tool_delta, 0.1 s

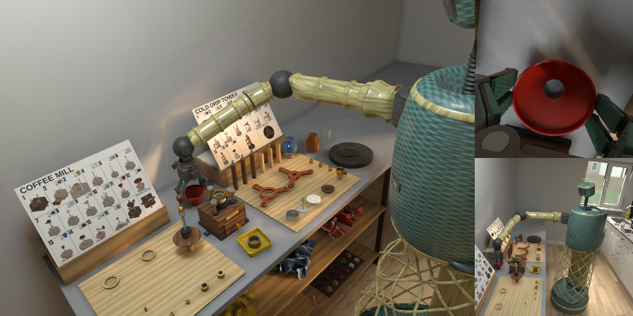R -292 906 1221, 0 100 0, 74 0 67, 103. Base. Camera 968, -6 52 85, 99 11 0

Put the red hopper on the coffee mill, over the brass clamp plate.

R501500490499501499494
